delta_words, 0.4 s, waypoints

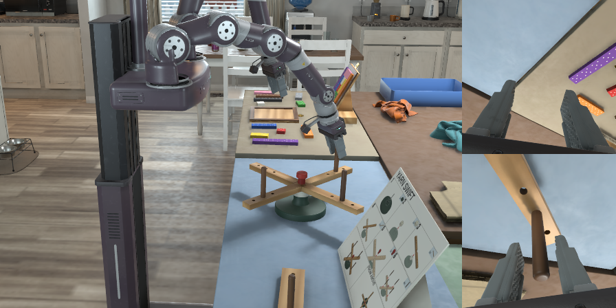R 367 637 1773, 31 94 14, -42 0 91, 38. L 186 499 2075, 28 95 14, -44 0 90, 54. Base. Camera 808, 0 34 94, 100 0 0

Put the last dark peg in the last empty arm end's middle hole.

R left 10 up 90 near 20 open 1 L near 1 B500500500
